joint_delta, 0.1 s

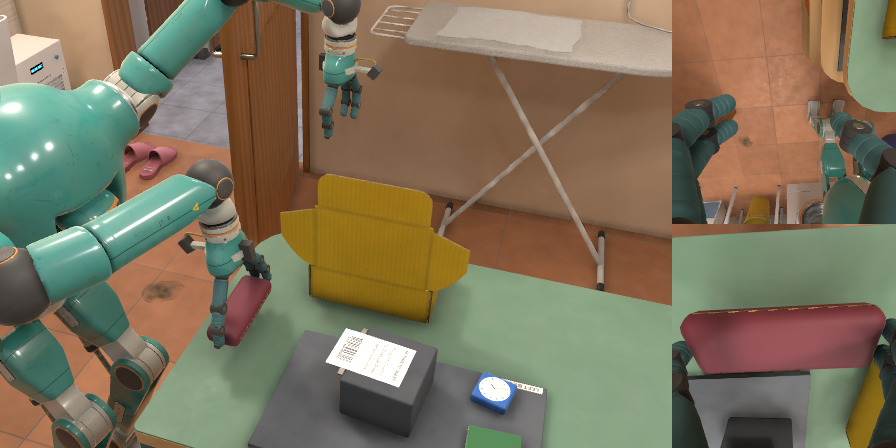R joints 122 54 -76 104 94 -88 -20, 510 -61 63, 15 2 -99, -13 99 0, 126, tips 0 -84 140, 12 83 141, -12 82 142. L joints -2 135 37 85 129 -92 111, 482 372 193, 0 0 -100, 0 -100 0, 79, tips 0 48 146, 12 -48 147, -12 -48 147. Torso joints 374. Base. Camera 995 -750 844, -34 73 -59, 90 43 1

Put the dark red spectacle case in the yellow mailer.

R526482510560528481623500t500508504i500495502m500494503 L497501499501500503500501t500500500i500500500m500500500 T501
